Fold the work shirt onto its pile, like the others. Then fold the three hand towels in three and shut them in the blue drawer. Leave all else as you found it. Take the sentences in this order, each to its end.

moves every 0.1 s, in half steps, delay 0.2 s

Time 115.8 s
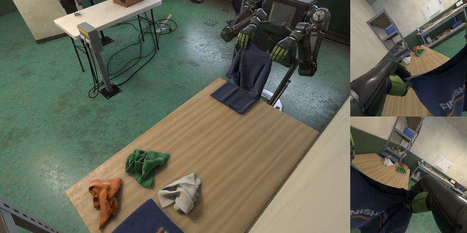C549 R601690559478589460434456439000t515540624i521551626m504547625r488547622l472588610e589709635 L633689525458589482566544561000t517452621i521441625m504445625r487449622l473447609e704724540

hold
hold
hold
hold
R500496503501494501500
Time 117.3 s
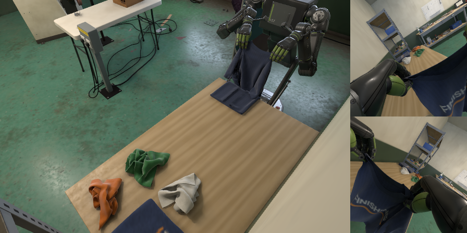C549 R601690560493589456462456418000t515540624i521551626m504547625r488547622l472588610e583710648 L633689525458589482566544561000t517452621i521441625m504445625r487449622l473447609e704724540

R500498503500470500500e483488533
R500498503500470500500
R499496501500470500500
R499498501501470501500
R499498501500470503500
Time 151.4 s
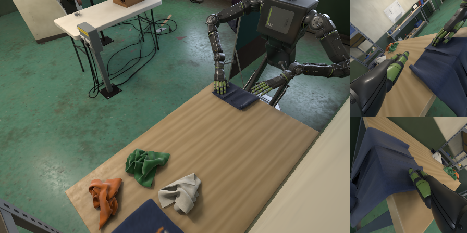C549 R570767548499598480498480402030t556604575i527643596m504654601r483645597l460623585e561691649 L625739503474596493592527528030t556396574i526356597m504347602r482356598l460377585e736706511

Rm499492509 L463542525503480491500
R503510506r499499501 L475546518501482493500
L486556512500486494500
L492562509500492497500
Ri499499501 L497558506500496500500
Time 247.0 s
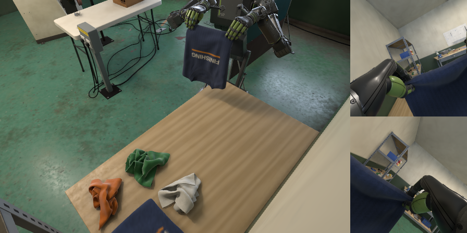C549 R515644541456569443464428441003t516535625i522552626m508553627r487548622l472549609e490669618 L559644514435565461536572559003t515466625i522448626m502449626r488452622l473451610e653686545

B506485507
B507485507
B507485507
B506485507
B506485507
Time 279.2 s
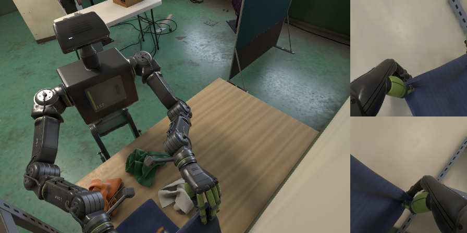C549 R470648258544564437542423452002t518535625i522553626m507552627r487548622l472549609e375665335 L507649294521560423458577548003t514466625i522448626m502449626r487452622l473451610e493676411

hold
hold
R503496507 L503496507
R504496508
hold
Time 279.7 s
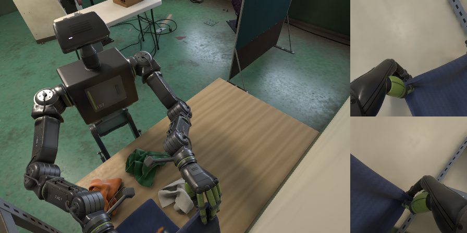C549 R470648258544563437542423452002t518535625i522553626m507552627r487548622l472549609e375665335 L508649294521560423458577548003t514466625i522448626m502449626r487452622l473451610e493676411

L502498504
hold
hold
hold
hold
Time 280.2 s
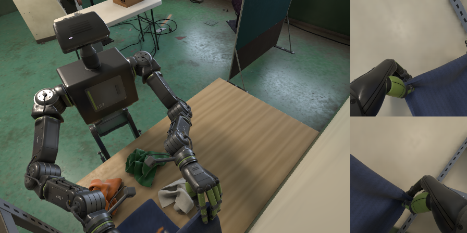C549 R470648259544564437542423452002t518535625i522553626m507552627r487548622l472549609e375665335 L508649294521560423458577548003t514466625i522448626m502449626r487452622l473451610e494676411

hold
hold
hold
hold
hold
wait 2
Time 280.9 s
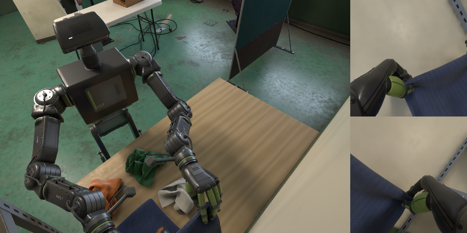C549 R470648259544564437542423452002t518535625i522553626m507552627r487548622l472549609e375665335 L508648294521560423458577548003t514466625i522448626m502449626r487452622l473451610e494676411

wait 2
R496498499 L497496501
R493498493500498500500 L492498494
R489500488 L489500488498498499500
R486502485 L487502484
R485506483500498500500 L485504483500498500500
R485506483 L487506484e487482487
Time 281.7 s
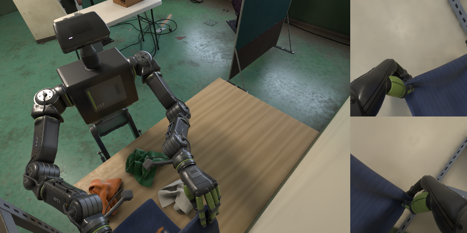C549 R469649256545564437542423452002t518535625i522553626m507552627r487548622l472549609e374665335 L507649291522559423458577548003t514466625i522448626m502449626r487452622l473451610e492676410

R489508485498498499500 L489510485500498500500e492482490
R489510488498498499500 L492510490498496499500e491488492
R492512490500498500500 L494512491e491490492
R494512491500498500500 L494512491e491490492
R496516495 L495516494e495492494
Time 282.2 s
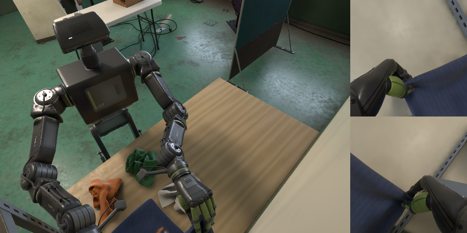C549 R465652251546563438543423453002t518535625i522553626m507552627r487548622l472549609e373664335 L504652286524559423457577547003t514466625i522448626m502449626r487452622l473451610e489673407

R498522496 L496520495e495496497
R499522497 L499522497e497498498
R500524500 L500524500e497502498
R499522502 L501524503e500502500
R499522504 L499524504e500502500
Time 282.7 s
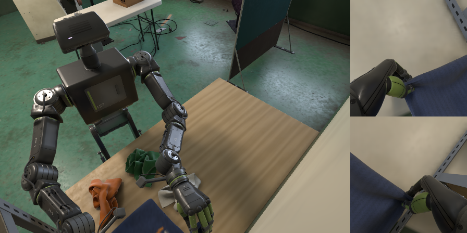C549 R464658248547563438543423453002t518535625i522553626m507552627r487548622l472549609e373666335 L502658284524559423457578546003t514466625i522448626m502449626r487452622l473451610e488672406

R500520507 L501522506
R500518507 L501518506
R498516506 L501514506
R499510504 L499508504
L499504504
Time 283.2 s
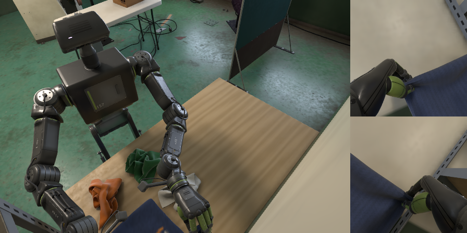C549 R464665248547563438543423453002t518535625i522553626m507552627r487548622l472549609e372670336 L503664284524559423457577547003t514466625i522448626m502449626r487452622l473451610e488674407

hold
hold
hold
hold
hold
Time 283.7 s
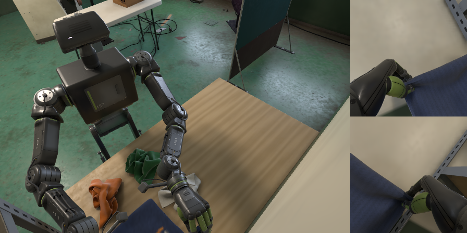C549 R464666248547563438543423453002t518535625i522553626m507552627r487548622l472549609e372671336 L502666283524559423457577547003t514466625i522448626m502449626r487452622l473451610e488675407

R498496506
hold
hold
hold
hold
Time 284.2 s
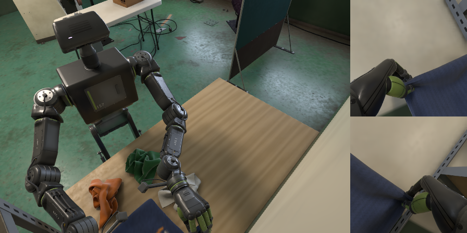C549 R464666248547563438543423453002t518535625i522553626m507552627r487548622l472549609e372671336 L502666283524559423457577547003t514466625i522448626m502449626r487452622l473451610e488675407

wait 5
R500502507 L500504507
R500510507 L499510509
R496516509 L497514512
R493516514 L493514514501500503500
R486514520 L486516520
R484514523 L483514522500500500500
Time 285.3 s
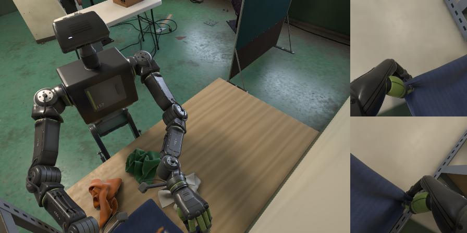C549 R464668249547563438543423453002t518535625i522553626m507552627r487548622l472549609e372673336 L502668284524559423457577547003t514466625i522448626m502449626r487452622l473451610e488677408

R481514524 L481514524
R481512524 L481514524
R481512524 L481514524
R481514524 L481512524
R481514524e476512503 L481514524
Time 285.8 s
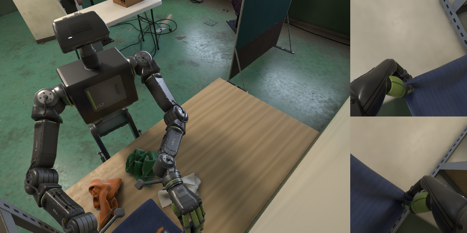C549 R460673254547563438543423453002t518535625i522553626m507552627r487548622l472549609e365680338 L497673289523560423456577547003t514466625i522448626m502449626r487452622l473451610e489684412

R481512524502500501500 L481514524
R484512523 L481514524
R483514522 L484514523e503514509
R484514523 L484514523502500501500
R483516522 L484516523
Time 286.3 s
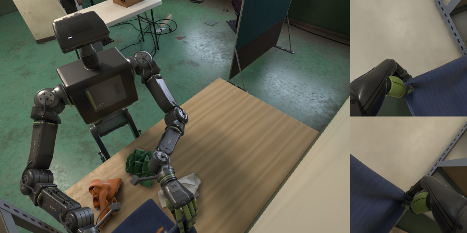C549 R455677259546564439543423453002t518535625i522553626m507552627r487548622l472549609e358684339 L492677295523560423456577547003t514466625i522448626m502449626r487452622l473451610e489690416

R483514522501500503500 L483516522
R483514522 L483514522
R483514522 L483516522
R484516523 L483516522
R484516523 L483516522502500501500
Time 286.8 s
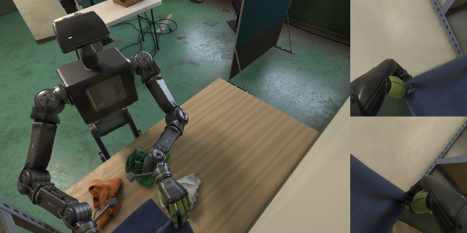C549 R450682264546565439544424452002t518535625i522553626m507552627r487548622l472549609e352688342 L488682300523561424456576548003t514466625i522448626m502449626r487452622l473451610e490695419

R483516522 L484514520
R484514520502500501500 L484516520
R484514520 L483516522
R484516520 L483516522e498512511
R483516522 L484516520499500502500e499510509
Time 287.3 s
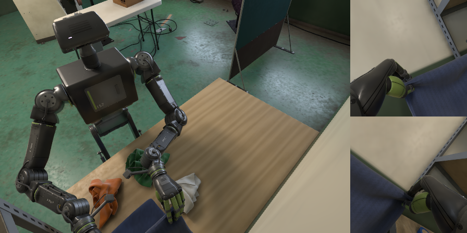C549 R445687269545565439544424452002t518535625i522553626m507552627r487548622l472549609e346693345 L483687305523561424456576548003t514466625i522448626m502449626r487452622l473451610e488700423

R485516521 L485518521
R485518521 L485518521502500501500
R484516520 L484516520
R484516520502500501500 L484518520
R485518519 L485518519
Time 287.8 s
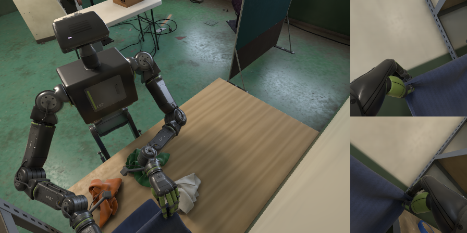C549 R441692274545565440545425452002t518535625i522553626m507552627r487548622l472549609e341696349 L479692310522562424455575549003t514466625i522448626m502449626r487452622l473451610e488704426

R486518520501500503500 L486518520501500503500
R486518520 L486518520
R485518519502500501500 L485520519502500501500
R485520519 L485520519502498501500
R485520519502500501500 L485520519
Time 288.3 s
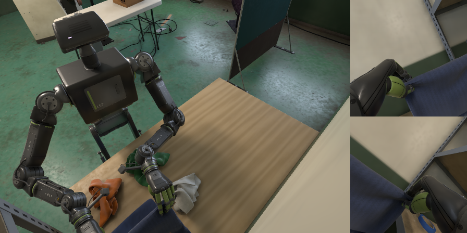C549 R436698279544567440545426451002t518535625i522553626m507552627r487548622l472549609e336699353 L474698314521563425454574549003t514466625i522448626m502449626r487452622l473451610e486709430

R486518520 L485520519502500501500
R485518519501500503500 L485520519e499508512
R486520520 L486520520501500503500
R488520518502500501500e483502510 L486520520501500503500
R486520517502500501500 L486520517502500501500
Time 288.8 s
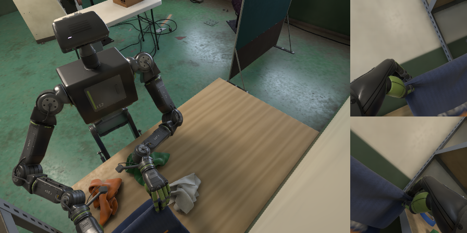C549 R432704283544568441546427450002t518535626i522553626m507552627r487548622l472549609e331702357 L470704319521564426454573550003t514466625i522448626m502449626r487452622l473451610e484712434

R486520517 L486520517502500501500
R485522519502500501500 L485522519
R488522518503500502500 L488522518502500501500
R488520518 L488520518
R488520518 L488522518501500503500
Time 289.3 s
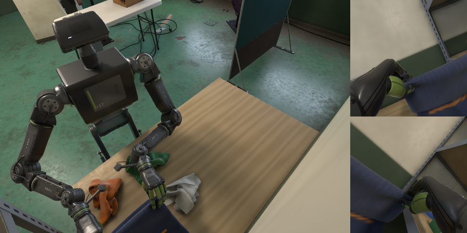C549 R428710288543569442547428449002t518535626i522553626m507552627r487548622l472549609e327703361 L466710323520565427453572551003t514466625i522448626m502449626r487452622l473451610e482715437

R486522517501500503500 L486522517
R487522515 L486522517502500501500
R487522515 L487520515502500501500
R489522516502500501500 L489522516e497506508
R489522516503500502500 L489524516502500504500
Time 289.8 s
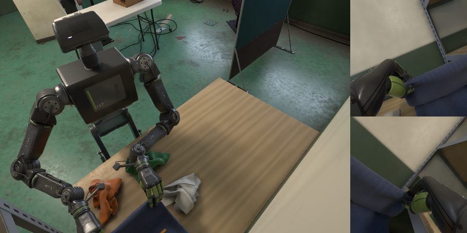C549 R424717291542571443548430448002t518535626i522553626m507552627r487548622l472549609e324705365 L463717327519566428452571552003t514466625i522448626m502449626r487452622l473451610e480719441

R489522516 L489522516
R487520515502500504500 L487522515503500502500
R489522516 L487524515503500502500
R490522515503500502500 L490522515
R491520513 L491520513501500503500
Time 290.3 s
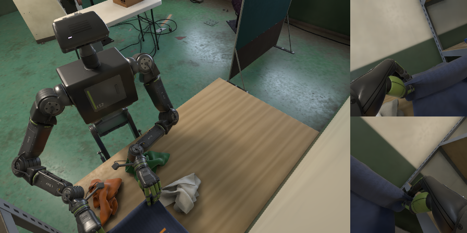C549 R421724295541573445549432446002t518535626i522553626m507552627r487548622l472549609e321707370 L459724331518568429451568554003t514466625i522448626m502449626r487452622l473451610e478721444

R492514512502500501500 L495516511502500501500
R494510508501500503500 L496510509502500501500
R498504506 L498504506
hold
R501498503
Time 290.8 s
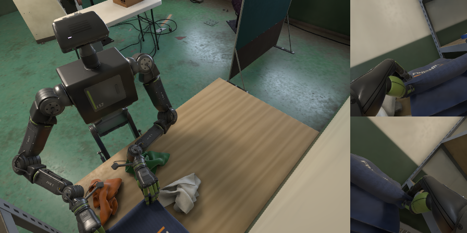C549 R419729298539574446550433445002t518535626i522553626m507552627r487548622l472549609e319708373 L457729333517570430450567555003t514466625i522448626m502449626r487452622l473451610e476722447

hold
hold
hold
hold
R500498500
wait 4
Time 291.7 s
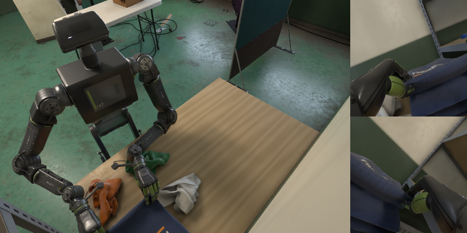C549 R419729298539574446551433445002t518535626i522553626m507552627r487548622l472549609e319708373 L457729333517570430450567555003t514466625i522448626m502449626r487452622l473451610e476723447

R498502506498500499500 L497502505
R497506508497500498500 L495508507497500498500
R493512510496498495500 L492516509495498497500
R490516510495500494500 L490520510493498495500
R489520512493500493500 L490522510492500494500
R489522512493500493500 L490522510493500493500e497502505
R490522510491500492500 L492522512491500492500
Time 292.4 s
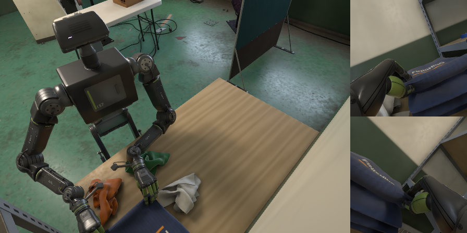C549 R417732299542572444549430447002t518535626i522553626m507552627r487548622l472549609e320712379 L455732334519567428451569552003t514466625i522448626m502449626r487452622l473451610e474724449

R492522509490500490500 L492522509490500490500
R492520509490500493500 L492520509491500492500
R494514508493500495500 L493512507493500495500
R497506505 L497506505497500498500
hold
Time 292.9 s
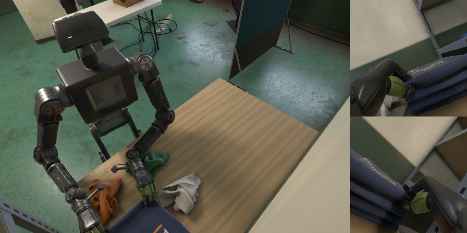C549 R415738301547564439543423453002t518535626i522553626m507552627r487548622l472549609e327723394 L453738336524560423457577547003t514466625i522448626m502449626r487451622l473451610e473725450

hold
hold
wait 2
R499496504 L501496506
R499494504497502501500t501532486i498482492m497491495r500503500l500503501 Lt505467486i497517493m502506496r500501498l499497500
R498494506t498512495i499498498m497504498r500510500l499512501 L500496507t503487495i499499499m501494499r500489501l497488501
